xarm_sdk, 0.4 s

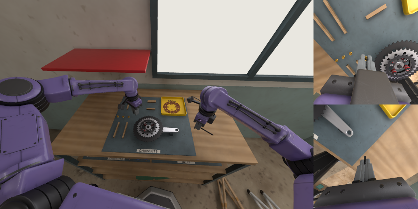R 470 -129 124, 0 0 -100, 89 -45 0, 4. L 517 241 89, 0 0 -100, -47 -88 -1, 8. Base. Head 13 46. Camera 129 18 599, 68 15 -72, 22 -98 0
right.set_servo_cartesian([469.8, -129.1, 123.5, 179.9, 0.1, 63.1])
right.set_gripper_position(38)
left.set_servo_cartesian([516.9, 240.9, 89.3, -179.7, -0.1, -28.3])
left.set_gripper_position(75)
base.move(0.0, 0.0, 0.0)
head.move(12.6, 45.8)

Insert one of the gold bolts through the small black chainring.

right.set_servo_cartesian([469.9, -129.2, 123.6, 179.9, 0.1, 63.1])
right.set_gripper_position(0)
left.set_servo_cartesian([490.3, 171.8, 107.6, -179.7, 0.0, 26.5])
left.set_gripper_position(0)
base.move(0.2, 0.0, 0.0)
head.move(12.5, 45.9)
